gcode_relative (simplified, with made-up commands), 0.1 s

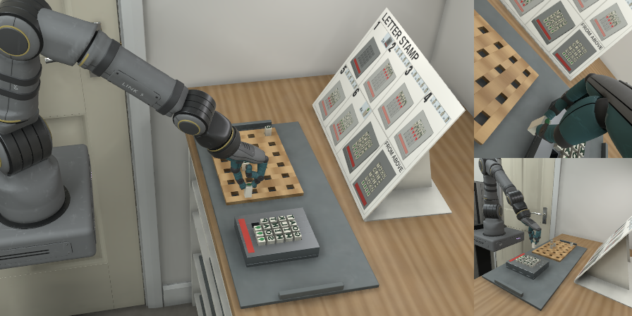R 482 -104 90, 0 0 -100, 100 -3 0, 2, tips 13 29 104, 13 50 105, 6 37 53. Base. Camera 231 -1017 913, 19 76 -63, 98 -22 3

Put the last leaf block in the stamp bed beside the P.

G91 G1 X0.8 Y-11.2 Z-0.8 A0.1 B0.0 C-0.3 S0.0
